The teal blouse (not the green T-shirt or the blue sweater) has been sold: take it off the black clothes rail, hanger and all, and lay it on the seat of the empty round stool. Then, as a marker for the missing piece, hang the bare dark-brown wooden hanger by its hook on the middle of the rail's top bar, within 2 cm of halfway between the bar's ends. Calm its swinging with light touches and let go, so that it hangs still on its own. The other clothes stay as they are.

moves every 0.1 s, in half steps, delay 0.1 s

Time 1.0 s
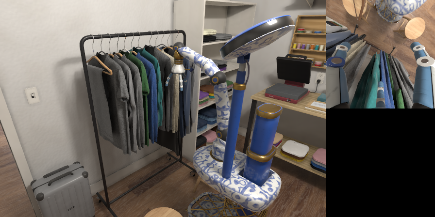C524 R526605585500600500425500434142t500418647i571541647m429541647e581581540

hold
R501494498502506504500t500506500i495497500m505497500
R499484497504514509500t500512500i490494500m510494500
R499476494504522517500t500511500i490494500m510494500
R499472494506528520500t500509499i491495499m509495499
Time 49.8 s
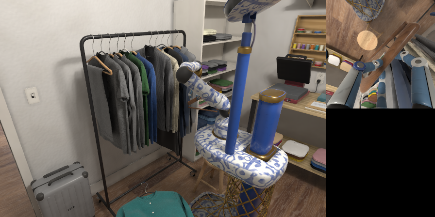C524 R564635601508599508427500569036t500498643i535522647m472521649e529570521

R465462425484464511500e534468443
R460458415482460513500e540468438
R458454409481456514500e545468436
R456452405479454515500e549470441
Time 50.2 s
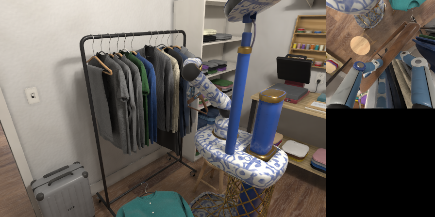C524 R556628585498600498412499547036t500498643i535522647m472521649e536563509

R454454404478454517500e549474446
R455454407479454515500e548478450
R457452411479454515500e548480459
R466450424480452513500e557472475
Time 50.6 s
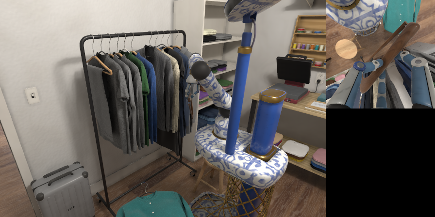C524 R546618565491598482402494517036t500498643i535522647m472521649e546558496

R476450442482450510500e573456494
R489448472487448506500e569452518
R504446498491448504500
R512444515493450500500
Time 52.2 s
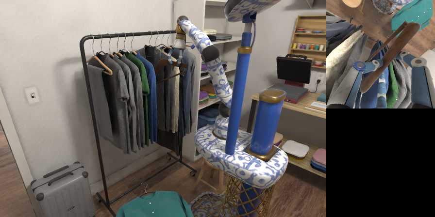C524 R522564589484599498427487433036t500498643i535522647m472521649e564544527

R429458585535500534500e487512532
R429478588537500535500e496504507
R432488584538502536500e498498489
R438492579535502534500e499498480
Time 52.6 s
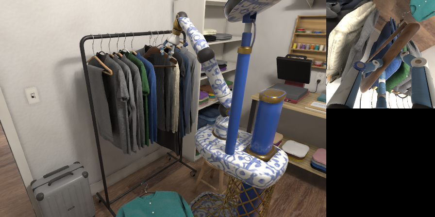C524 R507556607464591521430488430036t500498643i535522647m472521649e560547535

R447494568530502531500e499498483
R456496557526500526500e498498485
R466498545520500520500e499498487
R480500528514502511500
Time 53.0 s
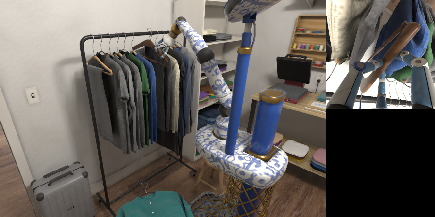C524 R497554620448577537432489427036t500498643i535522647m472521649e559547533

hold
hold
R499500502
R499500502501500503500
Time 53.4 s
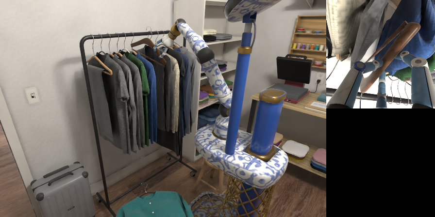C524 R495555623446574540432490427036t500498643i535522647m472521649e558547532

hold
hold
R487494513
R476492527
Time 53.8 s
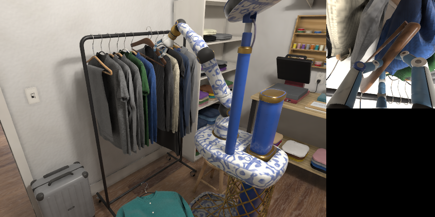C524 R495555623446574540432490427036t500498643i535522647m472521649e559547532

R470498536
R472502532501500503500
R476506527
R478510524
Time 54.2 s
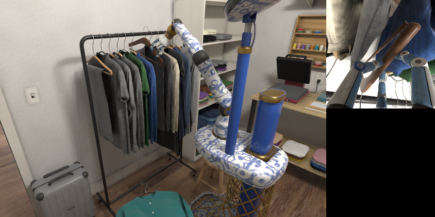C524 R489554629446574540432489427036t500498643i535522647m472521649e554551542

R482514521
R484516518500500500500
R490516512497500498500
R493516507495500497500
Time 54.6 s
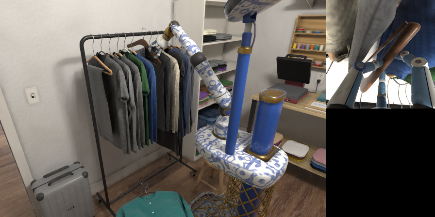C524 R485558634446574540432489428036t500498643i535522647m472521649e552555548

R499510502492500495500
R506506494491500492500
R510504492491500492500
R508502491493500496500
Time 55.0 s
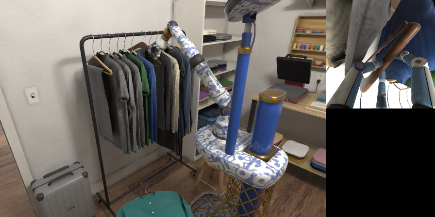C524 R486560633450579535431489428036t500498643i535522647m472521649e551558555

R506500494497500498500
hold
hold
hold
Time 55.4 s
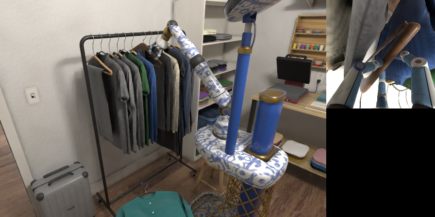C524 R486561632452581533431488429036t500498643i535522647m472521649e552559557

hold
R500498500498500499500t500510494i498495499m499498499
Rt500499500i499500500m500499500
R501500503i501500500m499500500
Rt500498500i502500500m498499500
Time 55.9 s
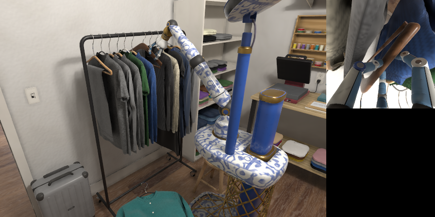C524 R487561632452582532431488429037t500498643i535523647m472524649e553561560

Rt500498500i503500500
Rt500498500i504501500m497500500
Rt500484501i508503499m494500498
Rt500475501m493499497
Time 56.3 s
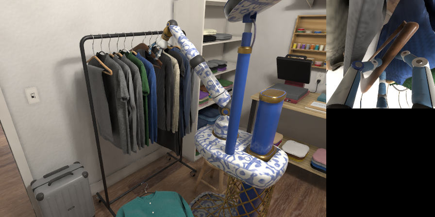C524 R486561632452582532431488429042t500495644i537524647m470524649e553561560

Rt500469501i504501499m497497498
Rt500472500i500499500m501496499
Rt500480500i498498500m504496500
Rt500488500i496497500m505496500
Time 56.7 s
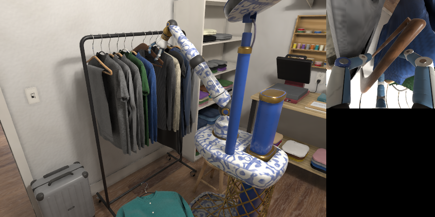C524 R486561632452582533431488429068t500464645i543526647m465521647e552561560

Rt500494501i496497500m505497500
Rt500499501i496497500
Rt500503501i496497500
Rt500505501i496498500m501499500
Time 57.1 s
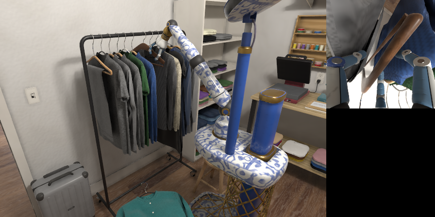C524 R486561632452582533431488429066t500455645i539522647m470517647e553561560

Rt500507501i495498500m501499500
Rt500507501i495498500
Rt500507500i495497500
Ri496497500
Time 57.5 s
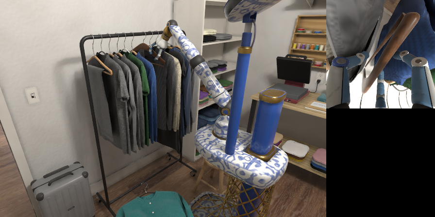C524 R487561632452582533431488429057t500463647i534520647m472516647e553561560

Rt500503500i496497500
Ri497498500
Re508492498
hold
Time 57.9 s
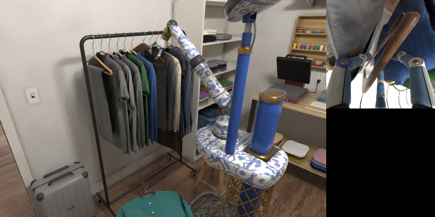C524 R486561632452582532431488429050t500467647i529517647m472516647e553561560

Re513492499
hold
R500496500e512496503
R505488496e513498506
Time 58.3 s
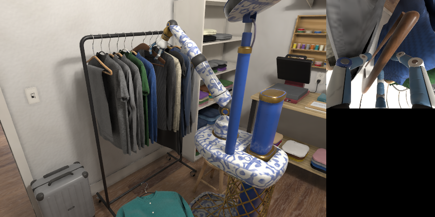C524 R486561632452582532431488429049t500468647i528516647m472516647e555559560

R511478490e512502508
R517468485e508514521
R523462479502500501500e507516533
R525464476e510502514
